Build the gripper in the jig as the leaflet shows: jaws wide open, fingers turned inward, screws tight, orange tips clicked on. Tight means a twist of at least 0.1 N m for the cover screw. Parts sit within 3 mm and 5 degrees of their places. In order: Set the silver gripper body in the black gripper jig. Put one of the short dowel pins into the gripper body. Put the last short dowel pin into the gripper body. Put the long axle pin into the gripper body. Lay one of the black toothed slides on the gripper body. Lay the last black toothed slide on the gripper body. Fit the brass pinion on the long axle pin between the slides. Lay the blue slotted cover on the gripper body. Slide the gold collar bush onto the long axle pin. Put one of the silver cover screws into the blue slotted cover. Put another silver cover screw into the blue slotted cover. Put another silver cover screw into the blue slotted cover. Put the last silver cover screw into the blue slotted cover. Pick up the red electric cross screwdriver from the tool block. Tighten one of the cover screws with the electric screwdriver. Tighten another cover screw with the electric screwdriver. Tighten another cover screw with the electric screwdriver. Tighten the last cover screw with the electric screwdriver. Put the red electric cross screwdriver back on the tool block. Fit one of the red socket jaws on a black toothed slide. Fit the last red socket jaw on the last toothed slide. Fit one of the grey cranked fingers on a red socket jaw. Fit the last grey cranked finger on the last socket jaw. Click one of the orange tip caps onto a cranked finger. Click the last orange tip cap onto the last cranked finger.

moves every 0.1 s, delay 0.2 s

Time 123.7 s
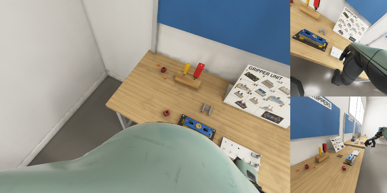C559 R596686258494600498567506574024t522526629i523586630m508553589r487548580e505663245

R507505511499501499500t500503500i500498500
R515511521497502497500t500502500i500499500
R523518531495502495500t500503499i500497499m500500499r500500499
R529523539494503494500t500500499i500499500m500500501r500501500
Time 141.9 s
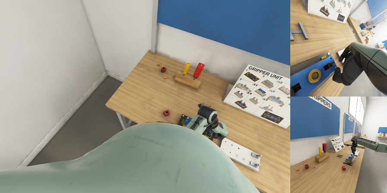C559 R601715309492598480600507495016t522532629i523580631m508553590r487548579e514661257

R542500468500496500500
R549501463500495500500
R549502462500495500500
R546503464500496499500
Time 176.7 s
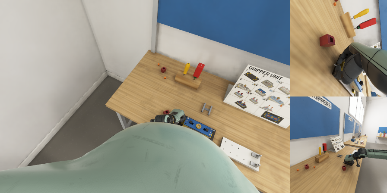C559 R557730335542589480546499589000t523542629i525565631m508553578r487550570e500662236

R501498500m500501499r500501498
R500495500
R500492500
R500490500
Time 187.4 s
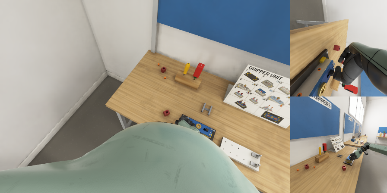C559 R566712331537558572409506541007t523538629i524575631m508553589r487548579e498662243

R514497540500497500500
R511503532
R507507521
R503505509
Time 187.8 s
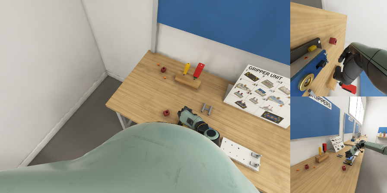C559 R571708348535558573408506539007t523538629i524575631m508552590r487548579e510662250

hold
hold
hold
hold
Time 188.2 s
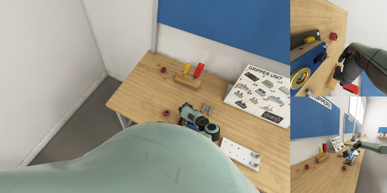C559 R572710352535558574408506538007t523538629i524575631m508552590r487548579e512662252

Rt500496505i499504506m500500505
Rt500483515i499519517m499506526
Rt501465520i501536519m498533551
Rt499459513i504542510m498560551
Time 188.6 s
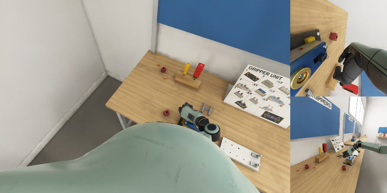C559 R572710352535558574408506538011t523536632i523578635m508552593r487548579e511662252

Rt498471504i506525502m498558530
Rt497484498i506511498m503540508
Rt498492498i504504499m503519500
R500500500
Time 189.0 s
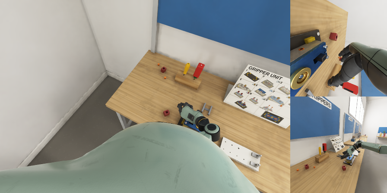C559 R572710352535558574408506538106t521493649i528622650m505612650r487548579e512662252

Ri501504499m501504500
R500499500t500505501i501499500m500499500
R500488501t500509501i500494501m500494500
R501473503499502501500t500512501i500491501m500491500
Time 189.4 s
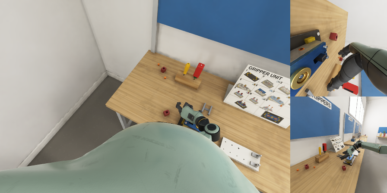C559 R572710352535558574408506538115t520487647i531625649m508626650r487548579e512662252

R502458509497506502500t499511500i500490500m500490500
R503449517495511503500t499511500i500490500m500489500
R505451523493516505500t500510500i500491500m500489500
R507459527492519506500t500506500i500490500m500489500
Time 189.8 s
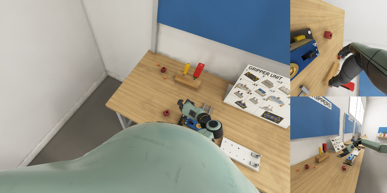C559 R573696354538561569411506544093t520501649i531613650m508615650r487548579e512662253

R508467529492520507500t500505500i500497500m500495500
R508472530493521508500i500497500m500495500
R508476531493522509500t500501500i500501500m500499500
R509478533493523511500t500504500i500497500m500497500r500500499
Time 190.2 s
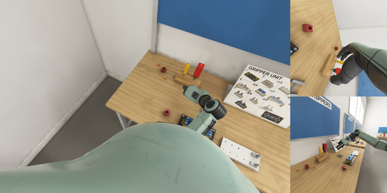C559 R577680365549573547427505568075t519510649i531604650m508603650r487548579e518660263

R510481536494524512500t500501500i500499500m500499500r500500501
R512484538495526513500i500501500
R513486539495528515500i500498500r500500501
R514488540497529516500
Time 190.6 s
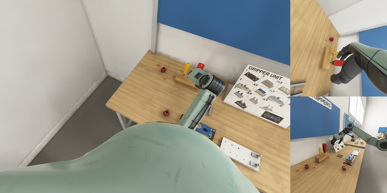C559 R581671380548585521455504589070t519512649i531602650m508601650r487548579e527653281

R514490540499529516500
R515494539501529516500
R515497538503529516500
R515500536504528515500
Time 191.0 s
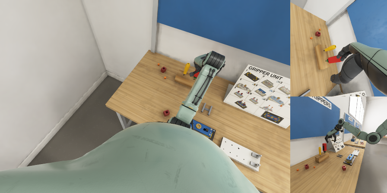C559 R588666398527596497504502600070t519512649i531601650m508601650r487548580e535640301

R514503533505526513500
R511506526506521510500
R508508518505516507500
R505509511504510504500
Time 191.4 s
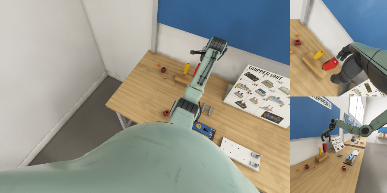C559 R592667412506600496538502592070t519512649i531601650m508601650r487548580e540627312

R502508506503505502500
R501507501
R501503500501501500500
hold
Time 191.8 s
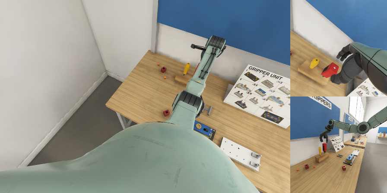C559 R594670417500600500550500586070t519512649i531601650m508601650r487548580e541625314

hold
hold
R500507499t500503500i500498500m500497500
R500514499t500505500i500496500m500495500
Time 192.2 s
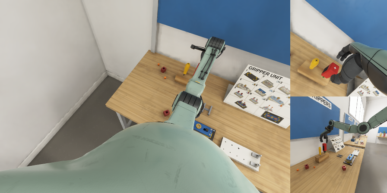C559 R594671417500600500551500586070t519512649i531601650m508601650r487548580e541626314

R500520499i500496500m500495500
R500524499t500504500i500495500m500495500
R500525500t500504500i500495500m500495500
R500524500t500504500i500495500m500495500
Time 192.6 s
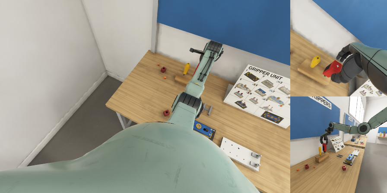C559 R594680416500600500551500586059t519517649i530595650m508595650r487548580e540627313

R500521500t500504500i500494500m500495500
R500518500t500504500i500494500m500495500
R500512500t500504500i500494500m500495500
R500508500t500504500i500494500m500495500
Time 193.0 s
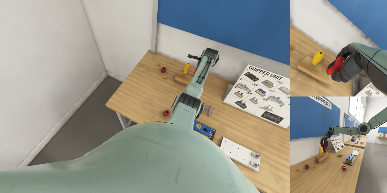C559 R594688416500600500551500586048t520521649i530589650m508589650r487548580e540627313

Rt500504500i500494500m500495500
Rt500504500i500493500m500495500
Rt500499500i500499500m500495500
Rt500507499i500495499m500497499
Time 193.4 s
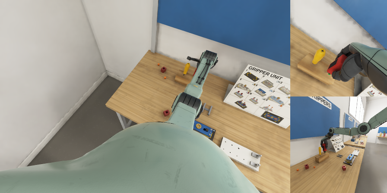C559 R594691416500600500551500586039t520524649i531583651m508583650r487548580e540627313

Rt502522495i499489497m500492497r500500497
Rt503536490i498482495m499486494r500500496
Rt504539487i497480493m499484493
R500500500t504539487i497479493m499482493r500500496
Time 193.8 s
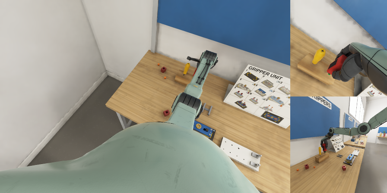C559 R594691416500600500551500586036t520526649i531581650m508582650r487548577e540627313

hold
Rr500500497
R500498500r500501497
R500487500
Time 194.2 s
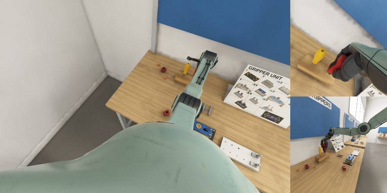C559 R594691416500600500551500586036t520527649i530581650m508581650r487549573e540627313

R500472500r500501497
R500456498
R498448493r500501497
R494463481
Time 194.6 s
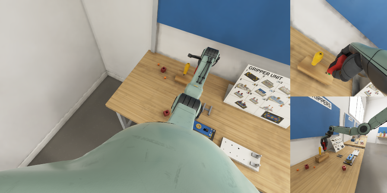C559 R594680416500600500551500586036t520527649i530581650m508581650r487550570e540627312

R491485469
R490496464r500501499
R489495461499501500500
R487497455
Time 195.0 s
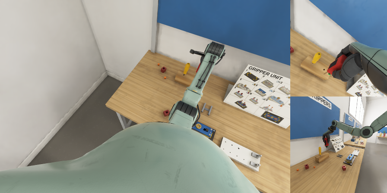C559 R591670404501600501551499586036t520527649i530581650m508581650r487551568e537636304

R485498450
R484499444499500501500
R483499439
R482500436499501501500
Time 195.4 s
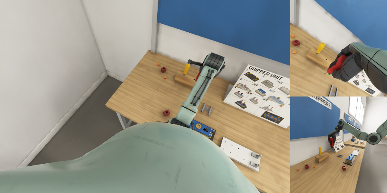C559 R584669383501600501552499585036t520527649i530581650m508581650r487551567e530649288

R482501435
R482503437
R483504442
R486505453
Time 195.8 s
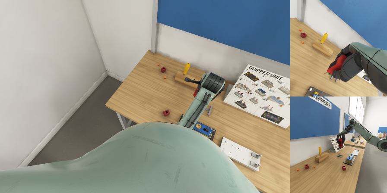C559 R577670355501600502553498585036t520527649i530581650m508581650r487551567e520658268

R490506465498501501500
R495507480
R498508493499500500500
R499506499
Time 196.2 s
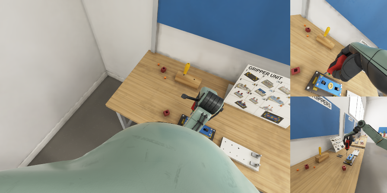C559 R572673339500600501554499584036t520527649i530581650m508581650r487551567e512662256

hold
hold
R500499499
hold
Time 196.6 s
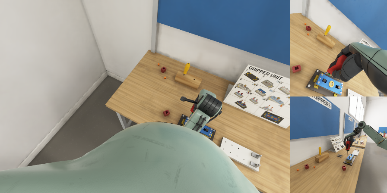C559 R572674339501600500554500584036t520527649i530581650m508581650r487551567e511662255

hold
R498500499
R496500498
R495500497
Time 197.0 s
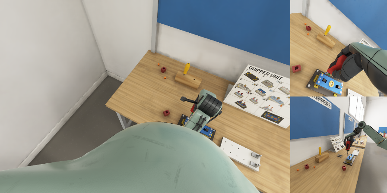C559 R572675338500600500554500584036t520527649i530581650m508581650r487551567e511662255

R495500498
R497500499
hold
hold
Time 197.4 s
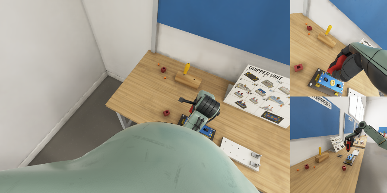C559 R570675338500600500554500584036t520527649i530581650m508581650r487551567e509662254

R499500500
R498500500
hold
hold
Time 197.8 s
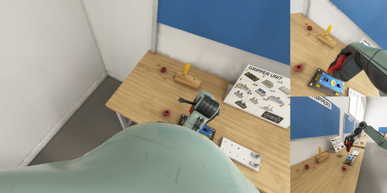C559 R569676338500600500554500584036t520527649i530581650m508581650r487551567e509662253

R500500500
R500502500
R500504500
R500505499
R499506499
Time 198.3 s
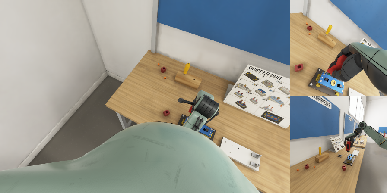C559 R570676338501600500554499584036t520527649i530581650m508581650r487551567e509662253

R499508499
R500509500t503538487
hold
R500510499
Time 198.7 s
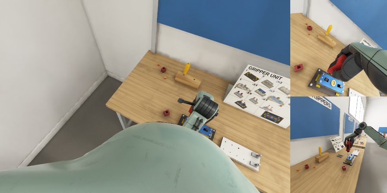C559 R570677338501600501554499584035t519527649i530581650m508581649r487551567e509662253

hold
hold
R500509500
hold
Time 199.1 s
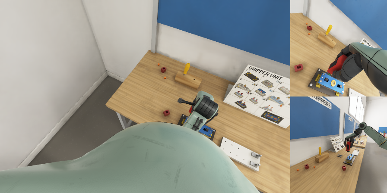C559 R570677338501600501554499584035t519526648i530581650m508581649r487551567e509662253

hold
hold
R500510499
hold
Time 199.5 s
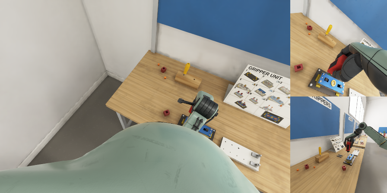C559 R570677339501600501554499584035t519526648i530581650m508581649r487551567e509662253

hold
hold
R499510500
hold
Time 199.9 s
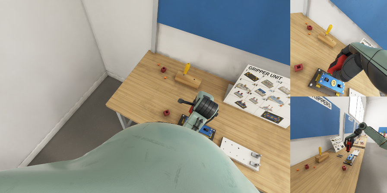C559 R570677339501600501554499584035t518526648i530581650m508581649r487551567e509662253

hold
R500510499
hold
hold
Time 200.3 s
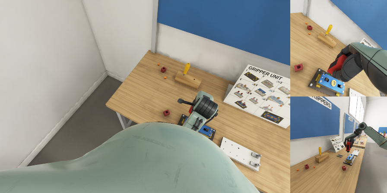C559 R570678339501600501554499584035t518526648i530581650m508581649r487551567e509662253

hold
R499510499
hold
hold
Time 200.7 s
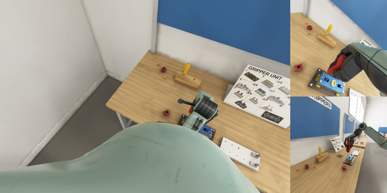C559 R570678338501600501554499584035t518526648i530581650m508581649r487551567e508662253

R500510500
hold
hold
hold
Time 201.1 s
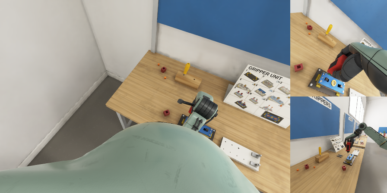C559 R570678339501600501554499584035t518526648i530581650m508581649r487551567e508662253

hold
Rt510539488i498482495m499481493
Rt513540488
hold
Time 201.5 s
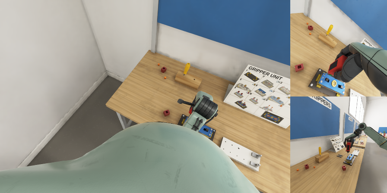C559 R570678339500600501552499585035t512526648i531578649m509582649r486552567e509662253

hold
Rt514540488
hold
R501508498
R500504499499499500500t515540487
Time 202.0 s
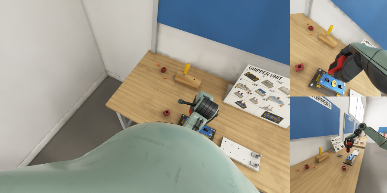C559 R570678339500600501552499585035t513526648i532578650m509582649r486552567e509662253

R500500500499495500500
R500498500499489500500
R500497500500482500500t515540487m498481493
R500497500500479500500
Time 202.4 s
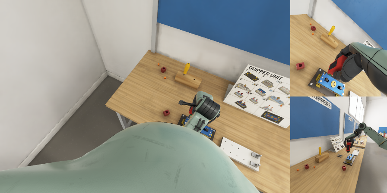C559 R569678338500600500539500592036t519525648i531579650m509581649r487552567e509662253

R500497500500479500500t509541486i497480493m499483493
R500497500500481500500t504541487m499485494
R500497500500485500500
R500497499500492500500t501540487i497478493
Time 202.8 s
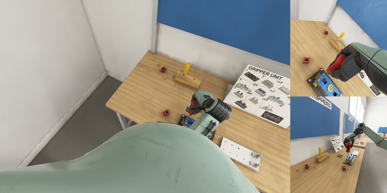C559 R569677338501600501512499599035t526526649i531581651m508579649r487552567e515661257

R500496500
R500497500
Rt501540487
hold
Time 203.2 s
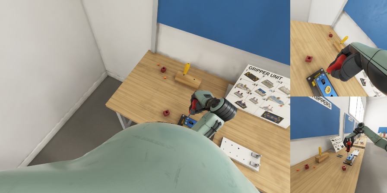C559 R569676338501600501504499600035t525526649i531581651m508579649r487552567e516661258

Rt500539487
R500497499
R503489496500502500500
R508480492500506500500
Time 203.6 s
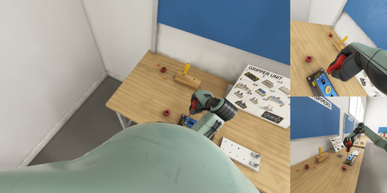C559 R570675338500600501505499600035t523526649i531581651m508580650r487552567e516661258

R521479482500515500500t500539487
R532482472500523500500
R540488465500529500500
R542495462499531500500
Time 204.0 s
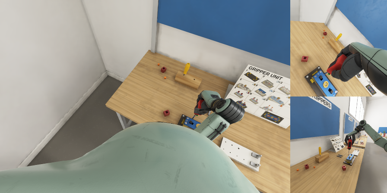C559 R578668331501600501526499597035t521526649i531581651m508581650r487552567e519660257

R540501463499530500500
R536507468499526499500
R527512476499520499500
R517514485499513499500
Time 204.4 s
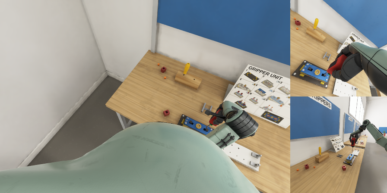C559 R596668315500600501565499576035t520526649i531581651m508581650r487552567e518661254

R508512493499506499500
R502509498500502499500
R499505500
R499501500
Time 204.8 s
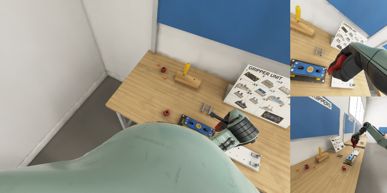C559 R600674311500600500574499567035t520526649i531581651m508581650r487552567e516661253

Rt502539487m500483493
hold
hold
R499500500
